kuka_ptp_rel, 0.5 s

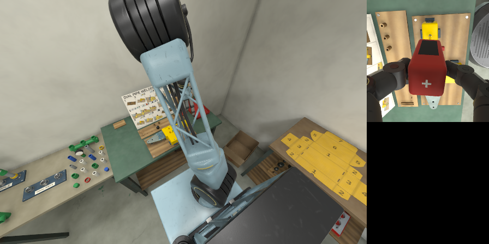R joints -23 25 -50 120 27 44 141, 581 -173 245, 4 -2 -100, -100 6 -4, 35, tips 0 -30 174, 30 95 176, 0 28 177, -30 94 177. Torso joints 539. Base. Camera 6 164 875, 55 -32 -77, -51 -86 0

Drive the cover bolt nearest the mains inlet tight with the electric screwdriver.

PTP_REL {A1 0.84, A2 0.81, A3 0.88, A4 0.38, A5 1.16, A6 -1.09, A7 -0.94}
GRIP(20.1)
